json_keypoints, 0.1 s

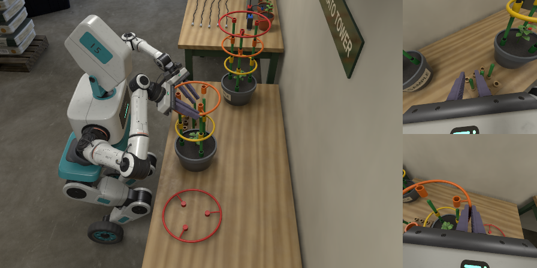R 469 -148 415, 77 5 -64, 7 -100 1, 9. L 452 240 159, 62 -39 -69, -53 -85 0, 30. Base. Camera 507 -1111 1333, -1 68 -73, 100 1 -1
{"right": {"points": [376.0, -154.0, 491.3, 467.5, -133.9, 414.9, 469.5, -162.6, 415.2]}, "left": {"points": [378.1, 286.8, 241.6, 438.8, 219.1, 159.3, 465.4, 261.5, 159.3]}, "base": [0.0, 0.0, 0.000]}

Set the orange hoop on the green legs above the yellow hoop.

{"right": {"points": [376.0, -154.7, 475.3, 467.8, -138.3, 399.1, 469.2, -158.3, 399.1]}, "left": {"points": [378.2, 286.7, 241.5, 438.8, 219.0, 159.3, 465.4, 261.4, 159.2]}, "base": [-0.1, 0.0, 0.000]}
